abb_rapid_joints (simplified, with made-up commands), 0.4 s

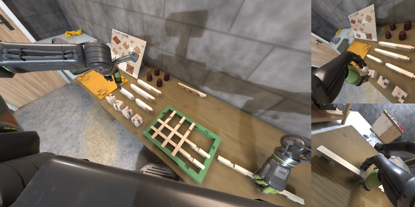R joints 88 88 -124 106 -78 85 32, 193 -447 22, 0 0 -100, -94 33 0, 38, tips 15 20 125, 23 73 126, 7 74 125, -10 40 67, -21 39 59. L joints 118 59 -112 128 66 -88 98, 440 262 255, 0 0 -100, -87 -50 0, 28, tips 15 -25 125, 23 -68 126, 6 -68 126, -10 -40 66, -22 -39 60. Torso joints 442. Base. Camera 95 13 603, 60 11 -80, 19 -98 0
T_ROB_R: MoveAbsJ [87.8,88.0,-124.2,105.9,-78.4,85.3,32.4], v10, fine, tool0;
T_ROB_R: g_MoveTo 38.3;
T_ROB_R: Set_thumb [14.7,19.8,124.5];
T_ROB_R: Set_index [23.5,72.7,125.6];
T_ROB_R: Set_middle [6.6,73.6,125.4];
T_ROB_R: Set_ring [-9.9,40.2,66.6];
T_ROB_R: Set_little [-20.8,39.2,59.4];
T_ROB_L: MoveAbsJ [117.9,58.9,-111.6,128.0,65.7,-88.3,98.3], v10, fine, tool0;
T_ROB_L: g_MoveTo 27.5;
T_ROB_L: Set_thumb [15.4,-25.4,124.8];
T_ROB_L: Set_index [23.3,-67.7,125.7];
T_ROB_L: Set_middle [6.5,-68.2,125.5];
T_ROB_L: Set_ring [-9.8,-40.0,66.4];
T_ROB_L: Set_little [-21.5,-38.8,60.1];
Set_torso [442.2];
Set_base [0.0,0.0,0.0];

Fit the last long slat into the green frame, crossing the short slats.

T_ROB_R: g_MoveTo 12.5;
T_ROB_R: Set_thumb [16.7,34.8,124.5];
T_ROB_R: Set_index [21.1,61.5,125.8];
T_ROB_R: Set_middle [4.1,61.4,125.6];
T_ROB_R: Set_ring [-10.7,40.3,66.1];
T_ROB_R: Set_little [-21.3,38.8,59.3];
T_ROB_L: g_MoveTo 27.8;
T_ROB_L: Set_thumb [15.5,-25.5,124.8];
T_ROB_L: Set_index [22.9,-67.6,125.7];
T_ROB_L: Set_middle [6.5,-68.4,125.5];
T_ROB_L: Set_ring [-9.9,-40.4,66.2];
T_ROB_L: Set_little [-21.3,-38.9,59.7];
Set_base [-0.1,0.0,0.0];
